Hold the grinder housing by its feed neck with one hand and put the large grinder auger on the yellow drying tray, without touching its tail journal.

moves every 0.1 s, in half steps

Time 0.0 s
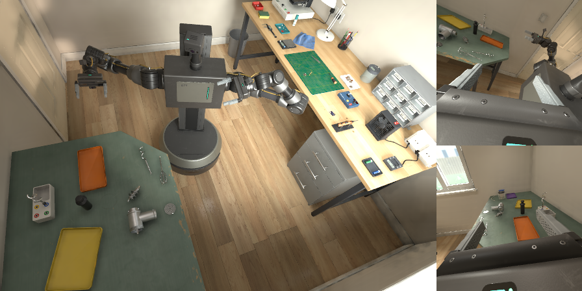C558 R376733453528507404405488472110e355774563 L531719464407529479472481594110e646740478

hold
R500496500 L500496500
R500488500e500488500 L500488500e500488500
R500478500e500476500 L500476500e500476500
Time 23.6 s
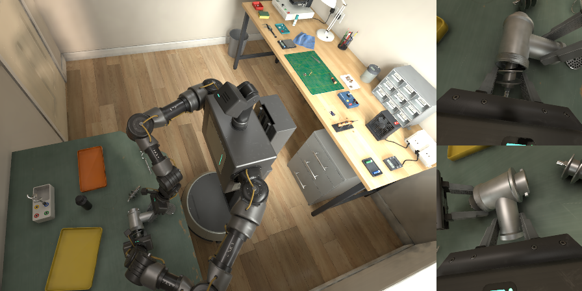C558 R456789325456579457466529589043e447702391 L447791306479580557594500533047e519724246

L501498494488500501500
L502496487483500502500
L504492479480500503500
R499500502500500500500 L508490468485500503500
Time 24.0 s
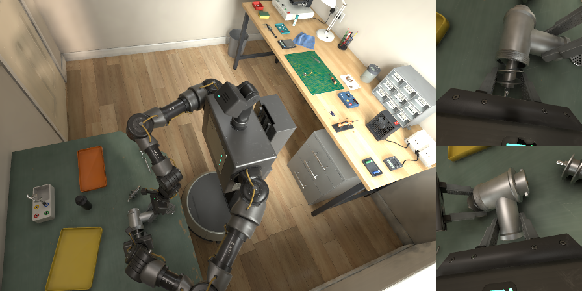C558 R456789325456579457466530589043e447702391 L448791304478585548594505533047e518722246

L513488453
L513478439
L507466434500496500500
L478464442500486500500
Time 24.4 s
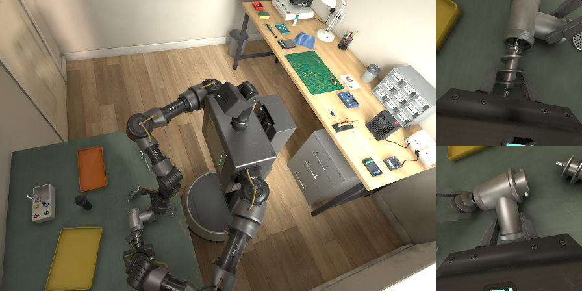C558 R455789326456579457466529589043e447702391 L450788294478586545594507533047e523718243

L434472462500474500500e472482510
L401484478500464500500e444490525
L387492484499460502500e433498533
L387498484499458502500e431502539
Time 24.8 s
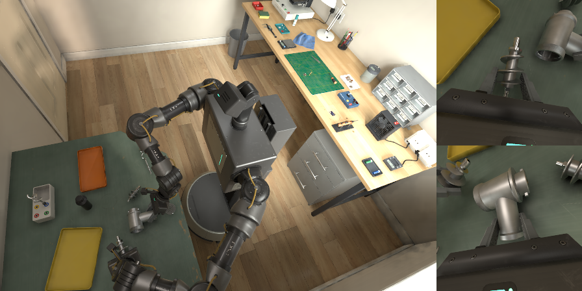C558 R455789326456579457466530589043e447702391 L436784286470587540586506551047e515716247

L389500484499458502500
L389500484501458503500
L389500484501458503500
L392500483499458502500
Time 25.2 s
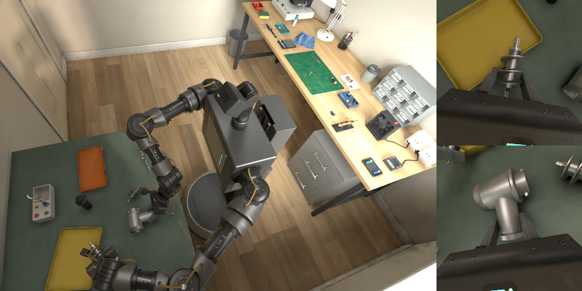C558 R455789326456579457466529589043e447702391 L411784282458586529565506575047e500716257

L394500484499458502500
L411498486499464502500
L436498489499474502500
L461496493499484502500
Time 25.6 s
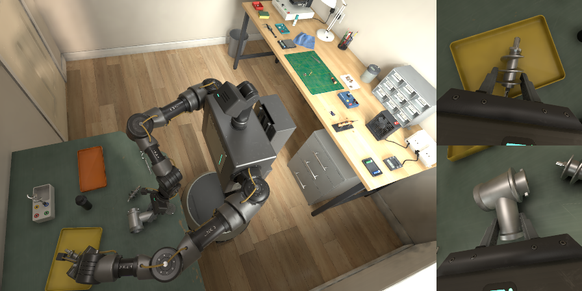C558 R455789326456579457466530589043e447702391 L393785279453586518545506589047e487716271

L483496498
L496496500
hold
hold
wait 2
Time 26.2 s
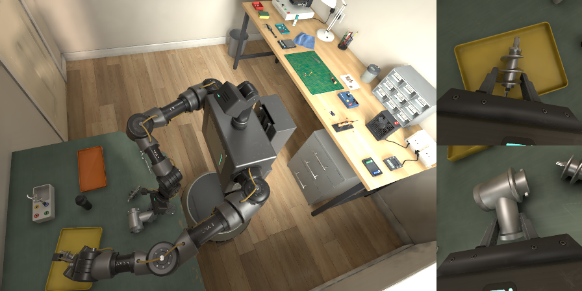C558 R455789326456579457466529589043e447702391 L391785278452586516542507590047e485715274

L499496502
hold
hold
hold
L501510503
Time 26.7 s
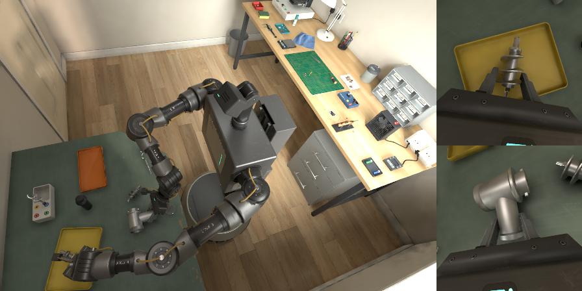C558 R455789326456579457466529589043e447702391 L390785278452586516542507590047e484715274

L501522503
L502526501
L500518500
L500510500
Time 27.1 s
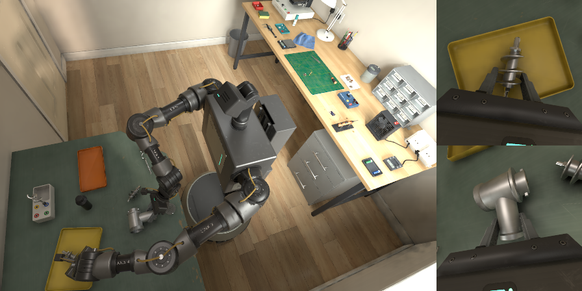C558 R455789326456579457466529589043e447702391 L390790279452586516542507590047e484718275

L500506500
hold
hold
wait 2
R502500501500500500521 L502500501500500500519
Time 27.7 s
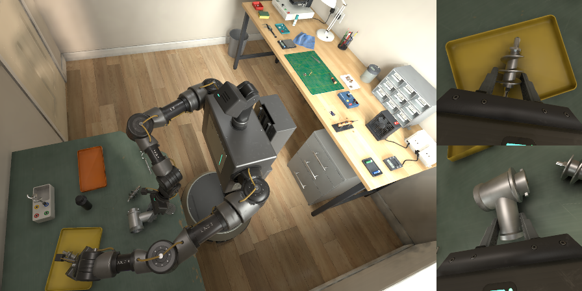C558 R455789326456579457466529589043e447702391 L390791279452586516543507590047e484719275

hold
hold
hold
R500498500
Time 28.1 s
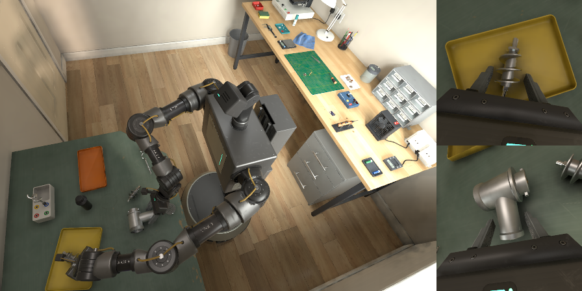C558 R456789326456579457466529589064e447702391 L390791279452586516543507590066e484719275

hold
R504492505 L505492498
R511478513 L513476496
R523460521 L524454492
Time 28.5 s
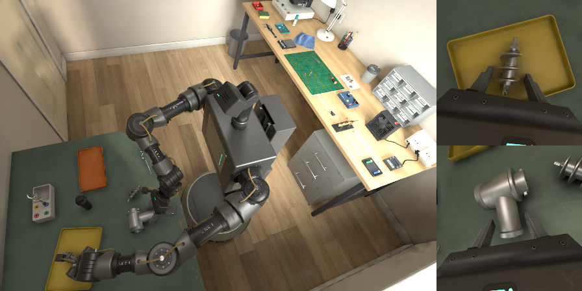C558 R456787327456579457466530589064e447701391 L391789278452586516542507590066e485718273

R532442530e513430496 L534436491
R535430536e525408490 L540424492
R533426537500500500500e532394494 L543422495
R526438533e532406499 L537432499
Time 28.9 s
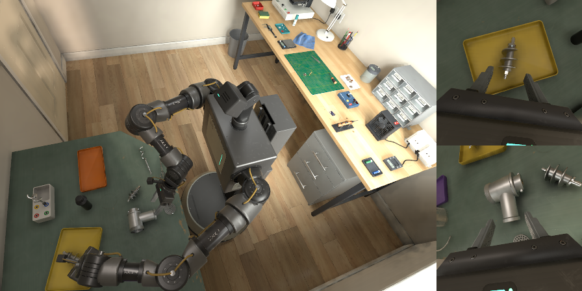C558 R463774333456579456466530589064e451684390 L399775277452586516542507590066e493711263

R518454525 L526452502
R510472516 L514472503
R504488506
L500498500
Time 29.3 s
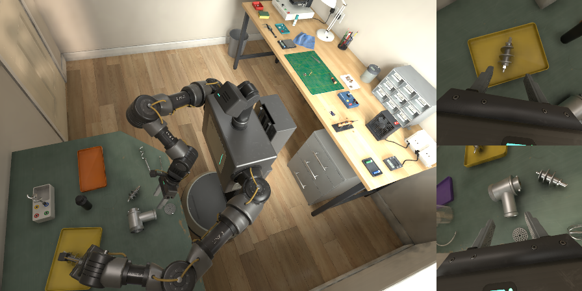C558 R465767337456579457466530589064e454675390 L403768277452586516542507590066e497708259

hold
hold
hold
hold
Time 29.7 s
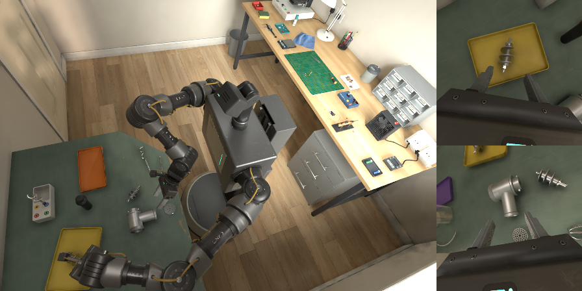C558 R466767337456579457466530589064e454675390 L403768277452586516543507590066e497708259

hold
hold
hold
hold
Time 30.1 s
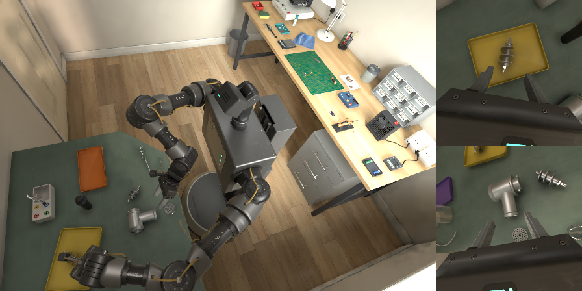C558 R465767337456579457466530589064e454675390 L403768277452586516543507590066e497708259

done
